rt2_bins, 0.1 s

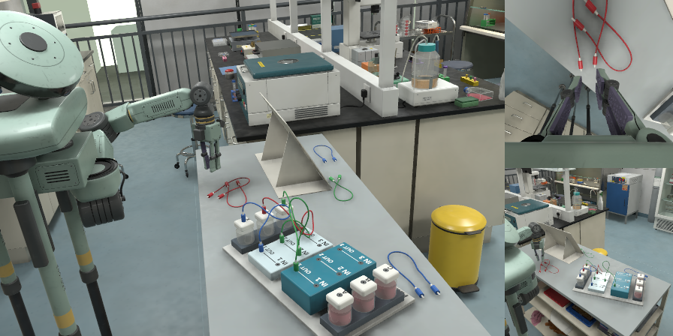R 534 309 127, 0 -5 -100, 71 -70 4, 24. Base. Camera 527 -1152 750, 9 91 -41, 99 -14 -8

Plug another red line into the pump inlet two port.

0 127 134 113 128 130 129 204 128 128 128
